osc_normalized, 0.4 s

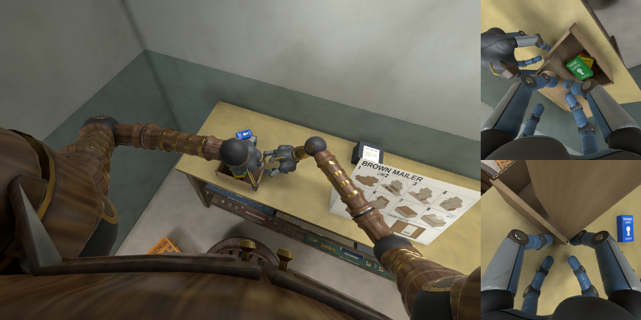R 579 -30 45, 4 53 -85, 98 -19 -7, 51, tips 0 -36 178, 35 0 179, 0 35 178, -35 0 179. L 494 71 204, 44 -8 -89, -88 16 -45, 68, tips 0 18 181, 25 3 179, 0 -70 179, -24 1 179. Base. Camera 100 15 917, 48 11 -87, 22 -98 0

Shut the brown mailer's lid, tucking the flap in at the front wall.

[0.000, 0.000, 0.000, 0.000, 0.000, 0.000, 0.47, 0.000, -0.006, 0.004, 0.000, 0.000, 0.000, 0.000, 0.000, 0.000, 0.000, 0.000, 0.000, -0.131, 0.023, -0.242, -0.001, -0.006, -0.002, 0.42, 0.000, -0.077, -0.033, -0.002, -0.009, 0.002, 0.000, 0.000, 0.000, -0.003, -0.007, -0.001, 0.000, 0.000, 0.000]
